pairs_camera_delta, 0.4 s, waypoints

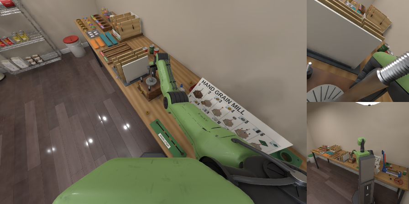R -2 -219 795, 0 53 85, -35 -80 50, 4, tips 15 33 124, 15 60 126, 7 44 65, -10 42 57. Base. Head 0 58. Camera 664, 0 -53 -85

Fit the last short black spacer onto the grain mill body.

position x=+0 y=-15 z=-24 grip=+9 thumb thumb_x=+0 thumb_y=-7 thumb_z=+0 index index_x=-1 index_y=+8 index_z=+0 middle middle_x=+0 middle_y=-1 middle_z=+3 ring ring_x=+0 ring_y=-1 ring_z=+4 | base forward=+0 left=+0 turn_left=+0.0
